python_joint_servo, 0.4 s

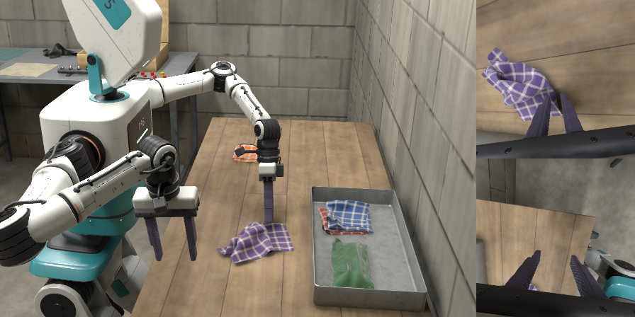R joints 105 87 -85 135 108 -95 -42, 302 -305 172, 7 14 -99, -100 -2 -7, 66. L joints 97 41 -110 101 99 -59 58, 477 123 32, 6 -27 -96, -2 96 -27, 22. Torso joints 336. Base. Camera 571 -1337 876, -12 91 -41, 99 13 0
right.servo_j([1.839, 1.527, -1.481, 2.359, 1.880, -1.660, -0.728])
right.gripper.move(0.066)
left.servo_j([1.696, 0.713, -1.926, 1.764, 1.721, -1.021, 1.015])
left.gripper.move(0.022)
torso.move(0.336)
base.move(0.000, 0.000, 0.000)

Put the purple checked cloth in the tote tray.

right.servo_j([1.793, 1.333, -1.502, 2.293, 1.825, -1.593, -0.616])
right.gripper.move(0.046)
left.servo_j([1.752, 0.723, -1.894, 1.768, 1.754, -1.122, 0.876])
left.gripper.move(0.046)
